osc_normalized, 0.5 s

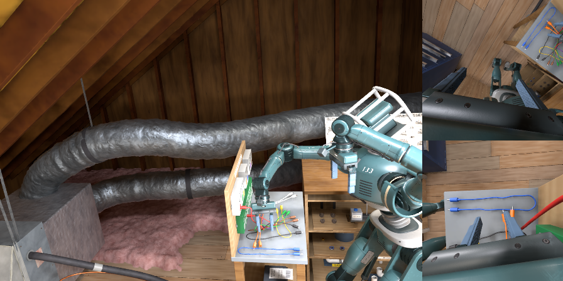R 538 -69 97, 6 37 -93, 99 -15 0, 48. L 331 250 448, 0 0 -100, 0 -100 0, 110. Base. Camera 886 1316 1038, -10 -94 -32, -98 14 -11

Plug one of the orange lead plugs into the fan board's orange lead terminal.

[0.106, -0.068, -0.261, 0.294, -0.090, -0.446, 0.12, 0.000, 0.000, 0.000, 0.000, 0.000, 0.000, -1.00, 0.000, 0.000, 0.000]
